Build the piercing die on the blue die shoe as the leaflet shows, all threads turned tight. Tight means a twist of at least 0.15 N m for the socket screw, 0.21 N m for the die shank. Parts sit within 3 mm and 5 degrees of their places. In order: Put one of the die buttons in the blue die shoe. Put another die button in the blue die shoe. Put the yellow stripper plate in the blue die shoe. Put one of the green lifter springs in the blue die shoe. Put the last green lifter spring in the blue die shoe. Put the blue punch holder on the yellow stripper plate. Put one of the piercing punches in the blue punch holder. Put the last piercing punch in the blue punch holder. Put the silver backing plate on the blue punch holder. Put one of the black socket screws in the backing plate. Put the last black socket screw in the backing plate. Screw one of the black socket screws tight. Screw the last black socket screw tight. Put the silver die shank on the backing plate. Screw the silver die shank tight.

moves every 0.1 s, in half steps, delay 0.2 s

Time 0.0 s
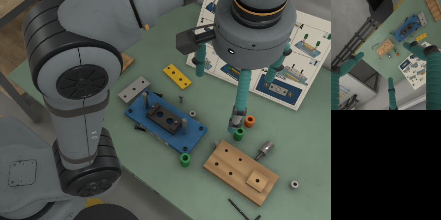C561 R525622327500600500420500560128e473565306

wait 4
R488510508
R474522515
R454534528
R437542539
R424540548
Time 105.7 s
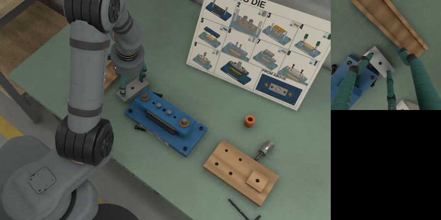C561 R457731407485598513428480566083e460607368

R537492483479514480500
R529498486484512484500
R516500492
R505500497497502495500
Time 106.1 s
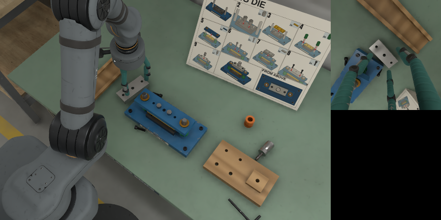C561 R462726404495600504432494573083e456604367

hold
hold
hold
hold
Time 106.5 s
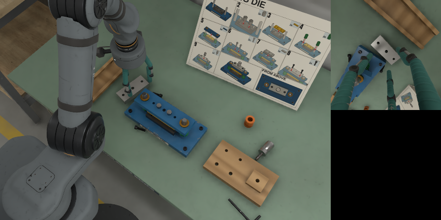C561 R464725403500600500434499575083e455604368

hold
hold
R500518500
R500534500
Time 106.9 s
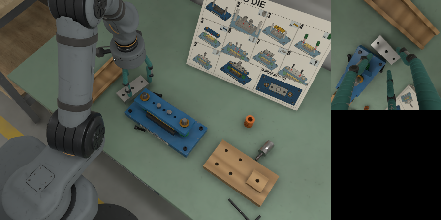C561 R464726403500600500434500575083e455604368

R500542500
R498540501
R499532498501500502500
R500522500
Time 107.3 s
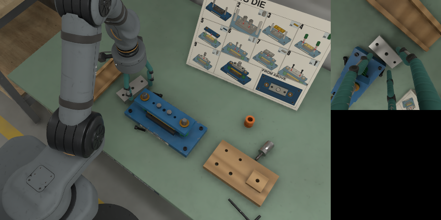C561 R464733403500600500434500575083e456608372

R500512500
hold
hold
hold
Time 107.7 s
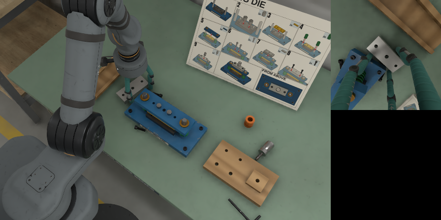C561 R464737403499600500434499575083e458611376

R500500500500500500460
R500500500500500500460
R500500500500500500460
R500500500500500500460
R500500500500500500460
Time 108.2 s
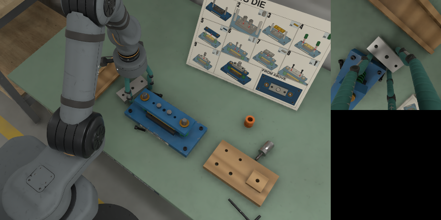C561 R464737403499600500434499575080e457611376

R500500500500500500490
R500500500500500500490
R500500500500500500490
hold
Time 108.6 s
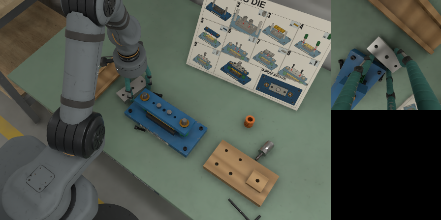C561 R464737403499600500434499575068e457611376

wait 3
R503498501
R503484501
R502464499
R502436496500504500500
R504414492500510500500
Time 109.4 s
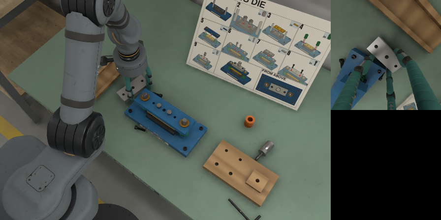C561 R464735403499600500434499575068e457610375

R508396487500514500500
R515394480500518500500
R524406467500534500500
R530424456500548500500
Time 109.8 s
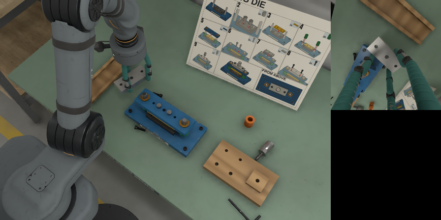C561 R466716401499600500440499580068e454601363

R533448452498554501500
R534468453498556501500
R535482452498556501500
R536488449500554500500
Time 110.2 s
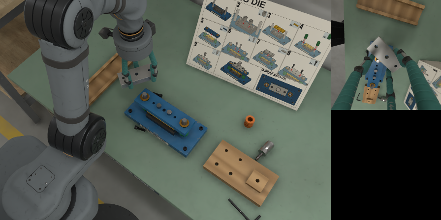C561 R472702391499600500472500596068e453595348

R534494451500554500500
R534500451500554500500
R534504451498554501500
R533508452499554498500
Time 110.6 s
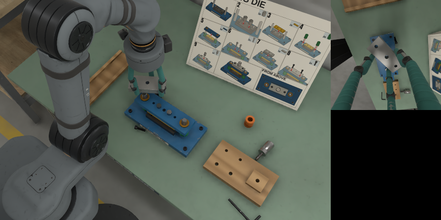C561 R480701381499600500514500599068e454593341

R530514456499548498500
R525520459500542500500
R519524471500530500500
R512524482500518500500
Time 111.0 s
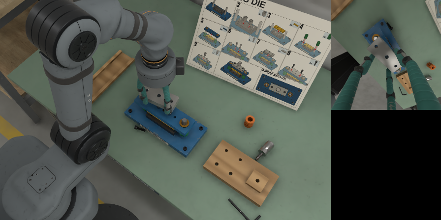C561 R487705371500600500551500586068e457593338

R504512492500508500500
hold
hold
hold
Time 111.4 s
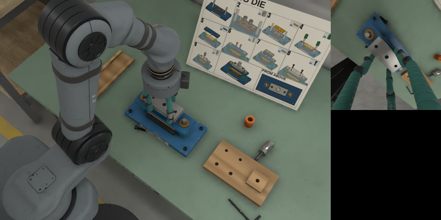C561 R490710368499600500561501579068e460594339

hold
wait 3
R498498501
R498502504
R497504502502500499500
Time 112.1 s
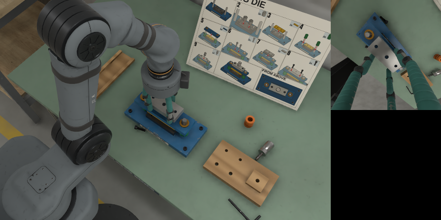C561 R490709368499600500561501579068e460594339

R498504501
R497504499
R500504500
R500506500
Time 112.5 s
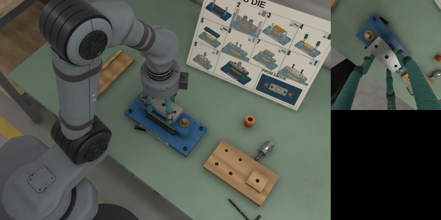C561 R489711368500600500561500579068e461594340

R500506500
R500504500
R497504499
R497502499
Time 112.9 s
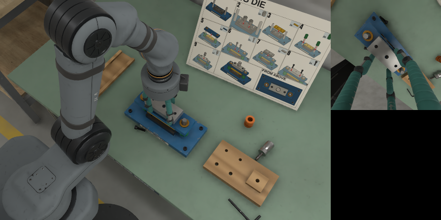C561 R489714368500600500561500579068e462595341

hold
R500496500
hold
hold
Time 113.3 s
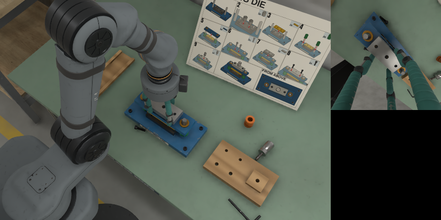C561 R489714368500600500561500579068e462595342

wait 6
R499494498
hold
R501494497
R501496497
hold
hold
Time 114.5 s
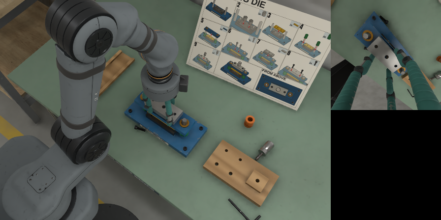C561 R489714368500600500561500579068e463595341

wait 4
R497500499500500500511
hold
hold
R500500500
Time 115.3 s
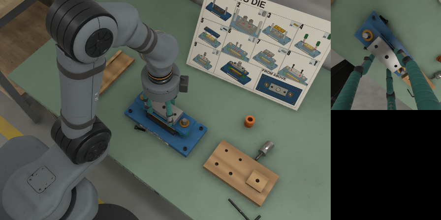C561 R489714368500600500561500579068e463595342

hold
hold
R500494500
R500480500
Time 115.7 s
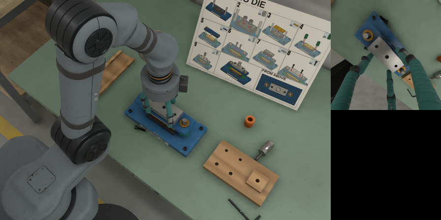C561 R489714368500600500561500579079e463595342

R500472500
R500472500
R500480500
hold
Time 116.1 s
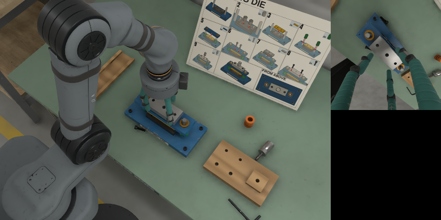C561 R489711368500600500561500579079e460594339

hold
hold
hold
R497496499500490500460
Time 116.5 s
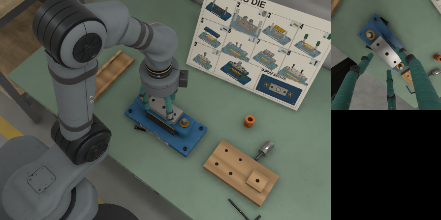C561 R489708368500600500561500579079e459593338

R492494498500480500460
R483494497500468500460
R476494497500458500460
R471494496500450500464
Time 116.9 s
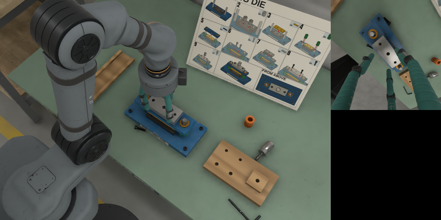C561 R488707368500600500552500585070e458593337

R471494496500446500500
R471496496500446500500
R471498496498446501500
R472498497498444501500
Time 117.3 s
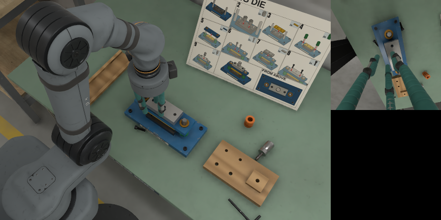C561 R481706367500600500516500599035e454592334

R471500496501444502500
R471502496501446502500
R472502494498446501500
R472504497498446501500
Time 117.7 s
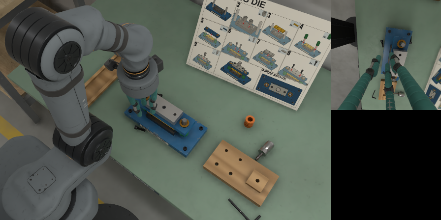C561 R476706366500600500478500598030e451591330

R472508497501446502500e508500483
R472512494501446502500e525500481
R472514494500448500500e532502486
R473524496501450502500e531504499
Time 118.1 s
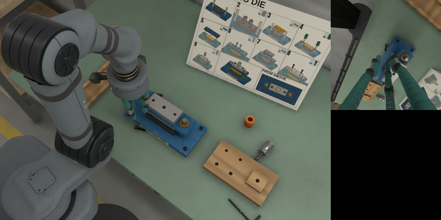C561 R469707365500600500436500577030e451591328

R472536497499448503500e527508515
R476554497499456503500e526516538
R482572498501468502500e520528559
R486568497501480502500e513532552
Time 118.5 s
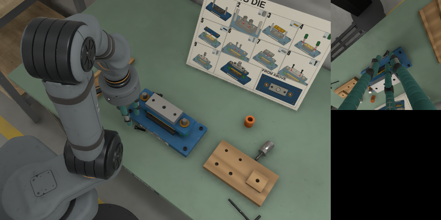C561 R463714364501600499411501546030e457592328

R492548498501488502500e508528533
R496524501
hold
R500500500501500502500
